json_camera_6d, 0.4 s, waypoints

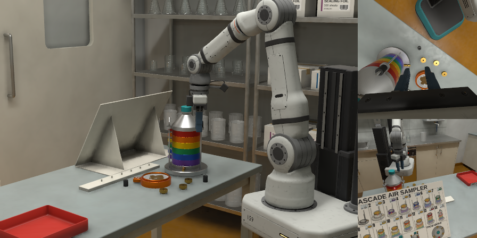R 70 29 1933, -1 98 21, 3 21 -98, 34. Base. Camera 621, 0 -98 -20
{"arm": {"position": [0.070, 0.029, 1.933], "rotation": [1.000, 0.005, 0.027, 0.025, 0.206, -0.978], "gripper": 0.034}, "base": [0.000, 0.000, 0.000]}

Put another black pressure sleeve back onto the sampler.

{"arm": {"position": [0.091, 0.135, 1.943], "rotation": [0.782, -0.120, 0.612, 0.623, 0.165, -0.764], "gripper": 0.034}, "base": [0.000, 0.000, 0.000]}
